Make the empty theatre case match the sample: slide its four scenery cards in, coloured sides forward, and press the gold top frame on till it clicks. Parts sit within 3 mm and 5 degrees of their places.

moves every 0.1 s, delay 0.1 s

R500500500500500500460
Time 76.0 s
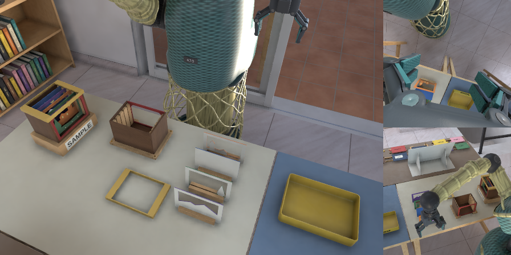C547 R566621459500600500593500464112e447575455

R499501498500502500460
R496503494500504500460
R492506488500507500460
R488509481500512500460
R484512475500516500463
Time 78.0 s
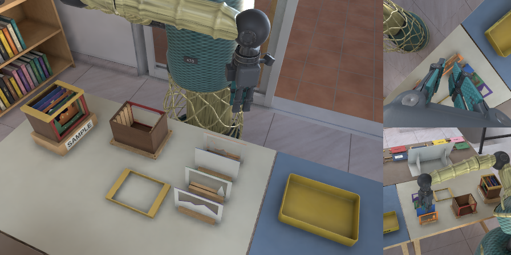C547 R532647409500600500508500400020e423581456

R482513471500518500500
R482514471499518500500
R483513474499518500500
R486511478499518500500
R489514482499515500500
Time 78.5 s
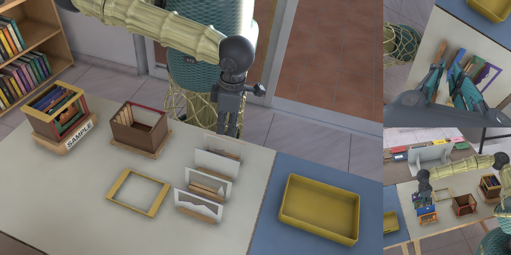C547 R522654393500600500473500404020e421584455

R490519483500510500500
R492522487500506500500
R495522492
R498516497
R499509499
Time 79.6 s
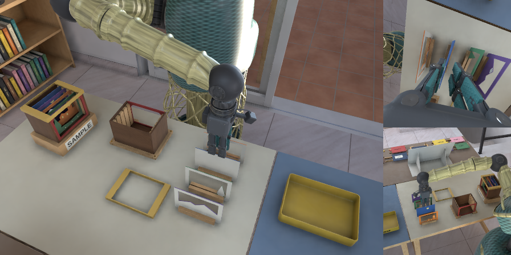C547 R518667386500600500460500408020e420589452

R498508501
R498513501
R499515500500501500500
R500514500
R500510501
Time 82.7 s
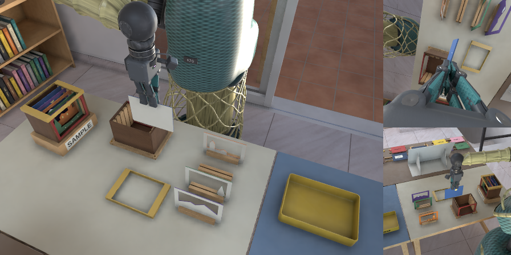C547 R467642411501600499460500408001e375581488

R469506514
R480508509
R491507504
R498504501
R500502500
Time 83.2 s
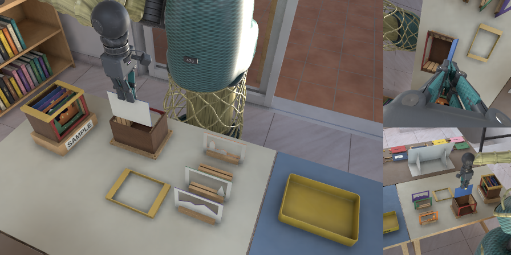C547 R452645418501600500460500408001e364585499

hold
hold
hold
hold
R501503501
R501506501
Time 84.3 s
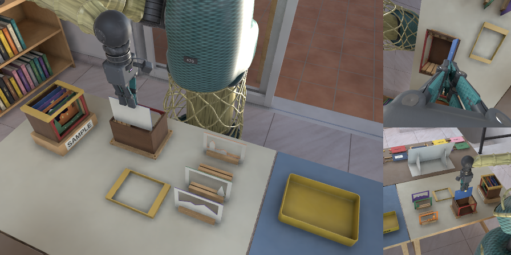C547 R452651418500600501460501408001e364587498

R501525500
R501530500
R500532500
R500530500
R500526500e497513494
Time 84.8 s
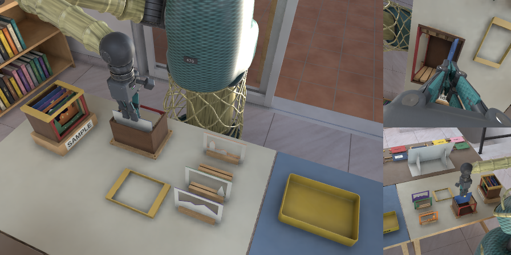C547 R452666418500600501460501408001e363592495

R500518500e497511495
R500510500
R501504500
R501501500
hold
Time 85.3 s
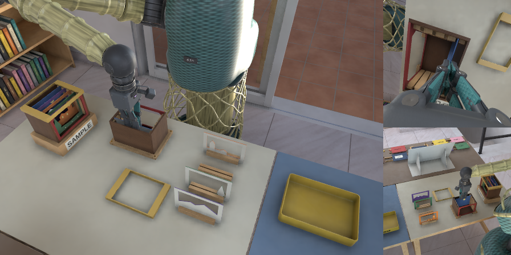C547 R452673418501600501460501408001e361596493

hold
R500500500500500500510
hold
hold
hold
R500497500
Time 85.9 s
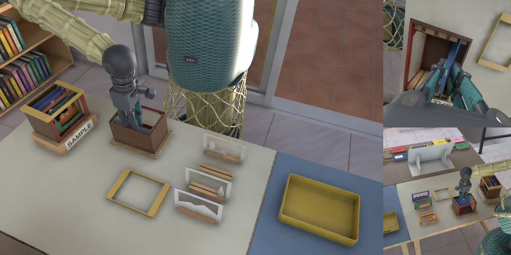C547 R452673418501600501460501408016e361596493

R500491500500500500492
R501484500
R501480500
R508480494
R518481485
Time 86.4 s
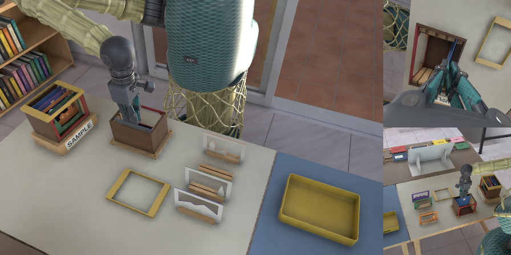C547 R452666418501600501460501408006e362593495

R530487476
R537495470
R540500468
R540500467
R540500468
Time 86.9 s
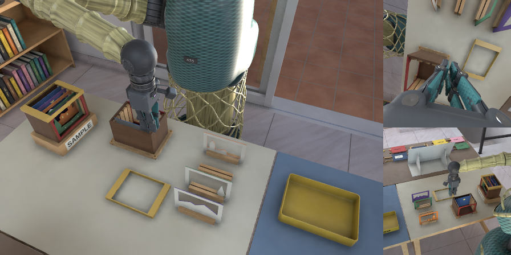C547 R470661403500600501460501408006e377589480

R540501468
R540501467499500500500e539505469
R540501467e540506470
R539501469e539506473
R537502470
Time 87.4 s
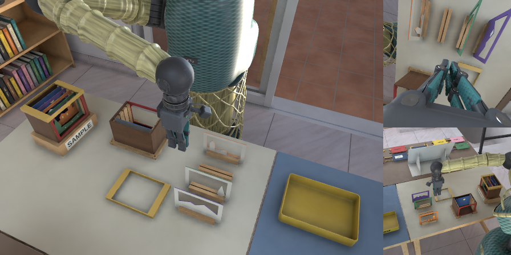C547 R492661385500600502460501408006e399590462

R533504472
R531507474
R526509479
R518510485
R510509491
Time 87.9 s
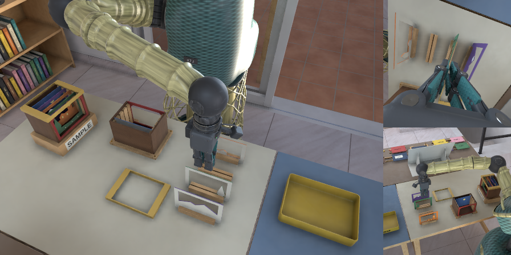C547 R508664371500600501460501408006e418595450

R504507496
hold
R500501500499500500500
hold
hold
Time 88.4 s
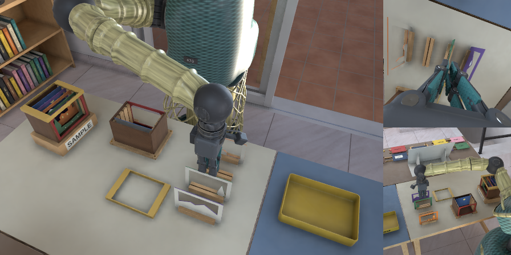C547 R510667369500600500460500408006e421596448

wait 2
R500504501500500500514
R500509500
R499513500
R500515500
R500513500
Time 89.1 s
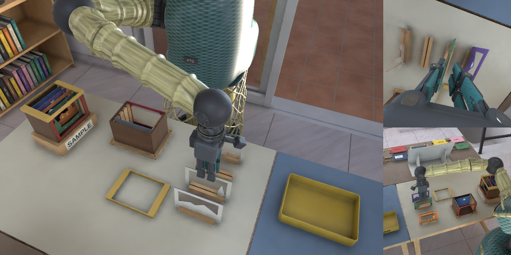C547 R510671369500600500460500408020e421598448

R500510500
R500506500
hold
hold
hold
R500500501500501500480
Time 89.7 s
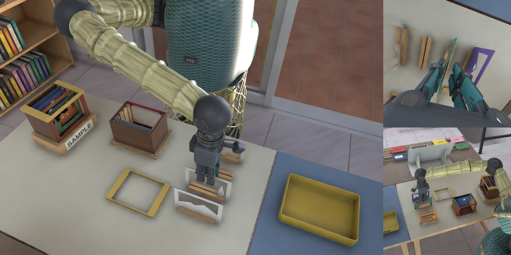C547 R510675369500600500460500408020e421600447

hold
hold
hold
R500496500
R500491500
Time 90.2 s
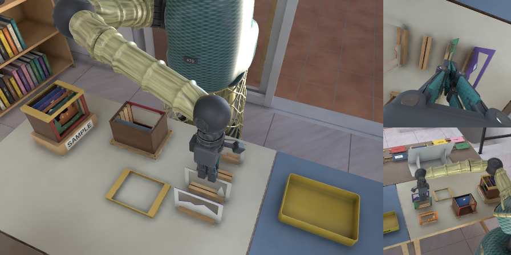C547 R510675369500600500459500409001e421600447

R501482500
R501472500
R499461502
R497453504
R491453511
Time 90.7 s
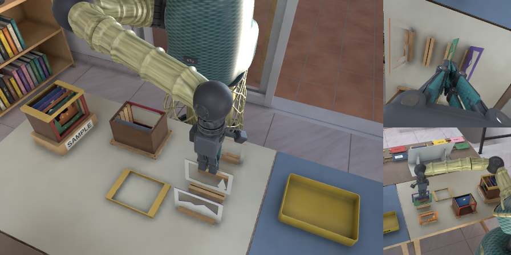C547 R510663369500600500459500409001e421595449

R484457520
R476467529
R471479536
R468490540
R466497541
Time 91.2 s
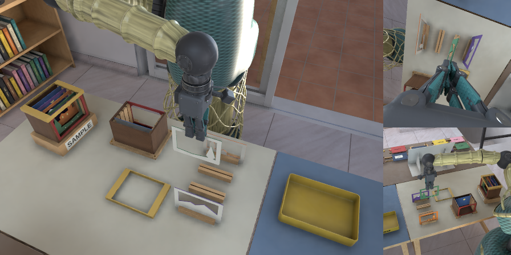C547 R500643382500600499459499409001e409583461

R466499542
R466500542
R466501542
R466501542501499501500
R465501542
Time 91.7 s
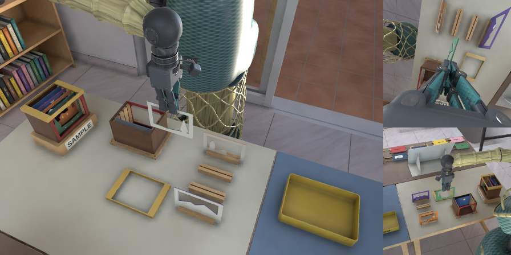C547 R482642405500600499459499409001e387580478

R466500542
R467501541
R470502537
R476504530
R484507521
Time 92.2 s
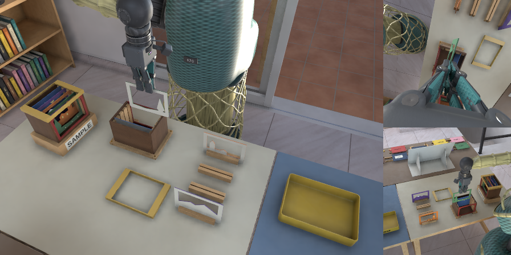C547 R464642427500600499460499408001e367581498

R491508512
R496506504
R499504501
hold
hold
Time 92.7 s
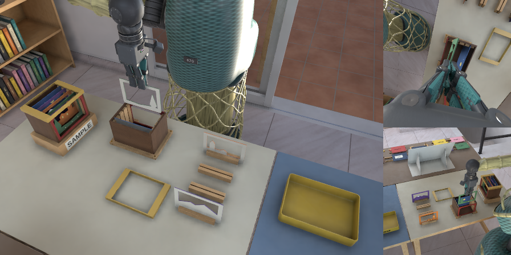C547 R459645433500600500460500408001e362583504

hold
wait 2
R501503499
R500507499501501499500
R500509499
R500510499
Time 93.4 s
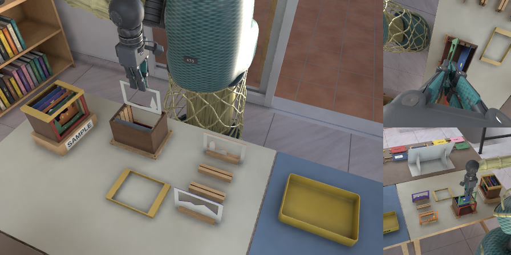C547 R459647433501600501459501409001e362584503

R501511500
R501512500
R500517500
R500524500e496512494
R500530500e495515492
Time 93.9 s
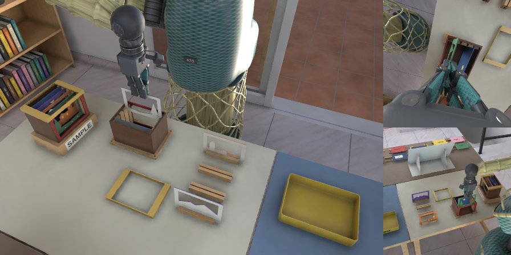C547 R459655433501600501459501409001e362587502

R500532500
R500531500
R501527500
R501519500
R500511500
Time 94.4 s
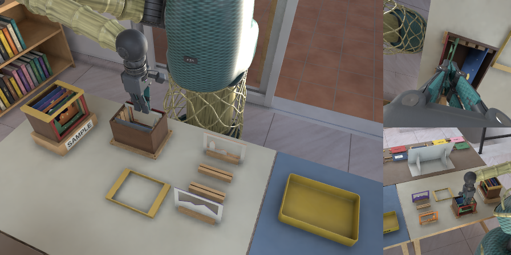C547 R459672433501600501459501409001e360593497

R500504500
hold
hold
R500500500500500500510
hold
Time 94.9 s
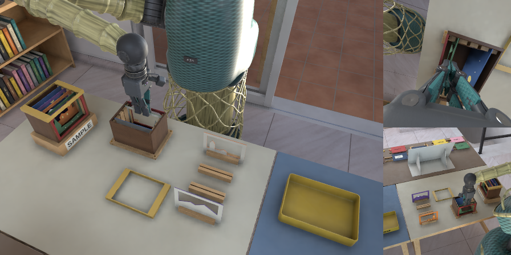C547 R459673433501600501459501409002e360595497

hold
hold
R501499500
R501494500500500500492
R501487500
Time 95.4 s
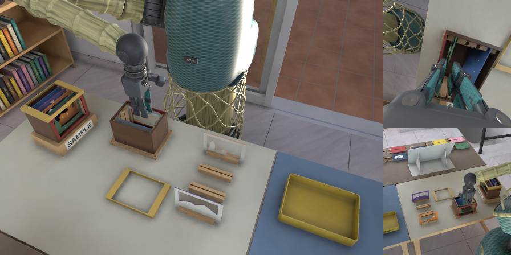C547 R459673433501600501460501409016e360595497

R501480500
R502477497
R509480484
R517485470
R524492459e527497467
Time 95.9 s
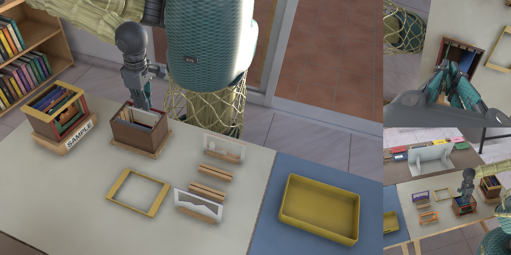C547 R461663428501600501460501409005e362590497

R526498455e530501463
R526501453499500500500e532502463
R526501453e533502464
R527501453e534503466
R527501453e536504467
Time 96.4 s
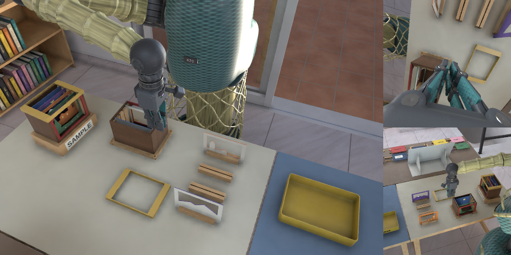C547 R475661403501600501459501409005e379590477

R526501453e536505469
R526500454e537507470
R526501454e538508471
R526501454e540509472
R525502455498500501500e540510474
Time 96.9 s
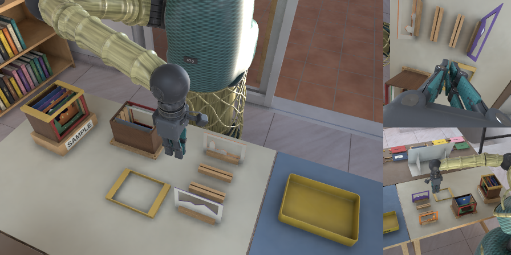C547 R489661377501600502459502409005e400593460

R523503458
R522505461
R520507465
R515509473
R510511481
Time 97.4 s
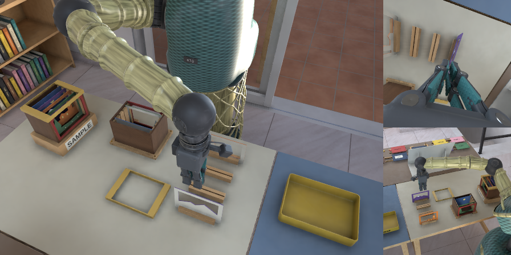C547 R500664356500600501459501409005e421600447

R505509490
R501505496
hold
hold
hold
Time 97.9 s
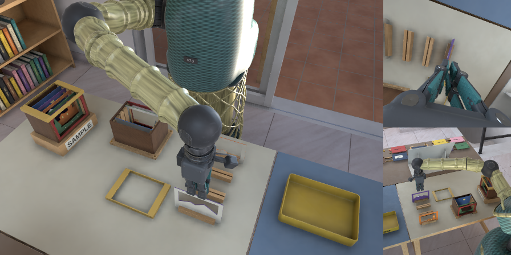C547 R502667352500600500460500409005e426603444

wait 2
R501504501500500500515
R501509501
R500514500
R500515500
R500513500
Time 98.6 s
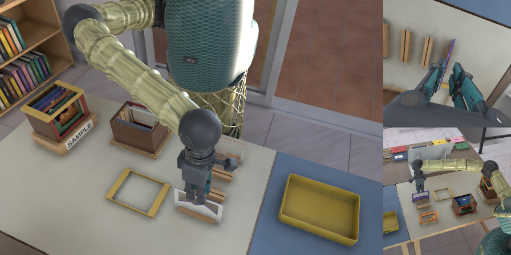C547 R502670352500600500459500409020e426605443

R500510500
hold
hold
hold
hold
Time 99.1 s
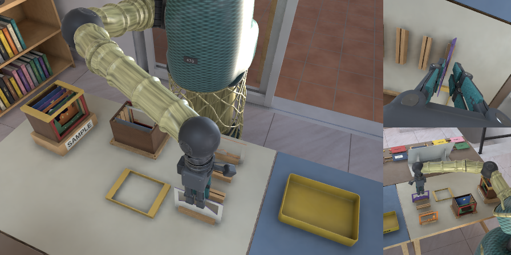C547 R502675352500600500459500409020e425607443

R500500500500500500479
hold
hold
R501500501
R501499501
R500494500
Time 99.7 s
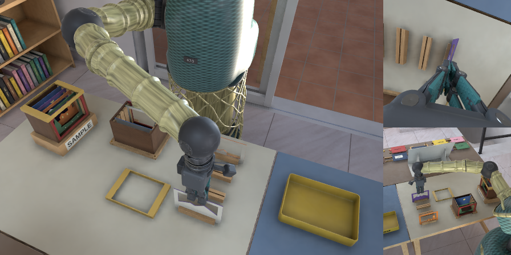C547 R502675352500600500459500409001e425607443

R500486500
R500475500
R500465501
R498456504
R494452509
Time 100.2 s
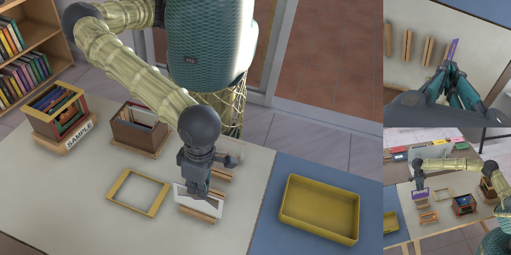C547 R502665352500600500460500409001e426602444

R487454518
R481462529
R474475537
R470487542
R468495545
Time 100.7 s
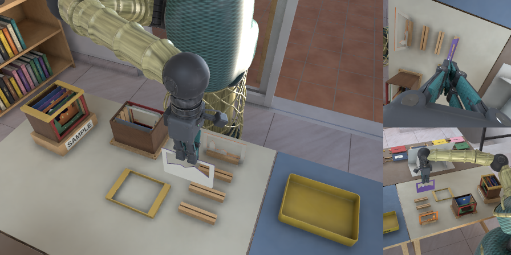C547 R494643364500600499459499409001e415590454

R469499546
R469500546
R469500546
R468501546
R468501545
